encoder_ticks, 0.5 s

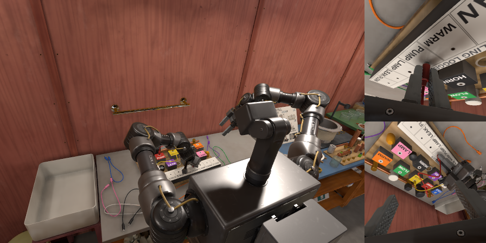R joints 129 54 -116 113 -53 23 96, 523 -260 314, 24 46 -85, -89 46 0, 90. L joints 95 1 -116 94 -37 -15 121, 538 -104 83, 29 -46 -84, 85 53 0, 11. Torso joints 720. Camera -231 407 922, 76 -41 -51, -43 -90 7
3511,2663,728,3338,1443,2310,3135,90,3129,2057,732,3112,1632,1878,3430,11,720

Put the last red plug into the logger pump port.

3510,2661,727,3330,1443,2315,3130,90,3114,2049,724,3091,1634,1886,3419,0,719
